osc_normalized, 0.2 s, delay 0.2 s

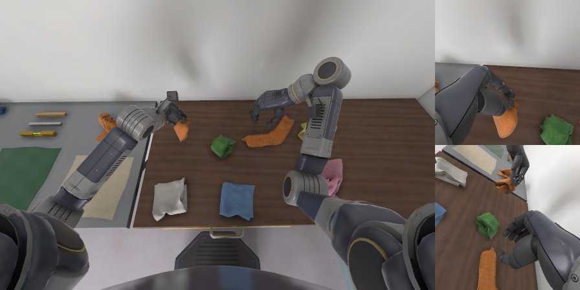R 501 -158 994, 1 6 -100, 26 96 6, 30, tips 15 24 124, 22 70 126, 4 69 125, -12 70 121, -27 72 110. L 539 125 971, 23 -51 -83, -92 -40 -1, 0, tips 14 -40 125, 21 -52 126, 9 -54 127, -13 -47 122, -28 -49 109. Base. Head 0 57. Camera 103 0 1470, 54 0 -84, 0 -100 0

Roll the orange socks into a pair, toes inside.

[0.000, 0.000, 0.000, 0.000, 0.000, 0.000, 0.37, 0.000, 0.000, 0.000, 0.000, 0.000, 0.000, 0.000, 0.000, 0.000, 0.000, 0.000, 0.000, 0.000, 0.000, 0.000, 0.005, -0.001, -0.054, -0.002, 0.001, 0.141, 1.00, 0.000, 0.000, 0.000, 0.000, 0.000, 0.000, 0.000, 0.000, 0.000, 0.000, 0.000, 0.000, 0.000, 0.000, 0.000, 0.000, 0.000, 0.000, 0.000, 0.000]
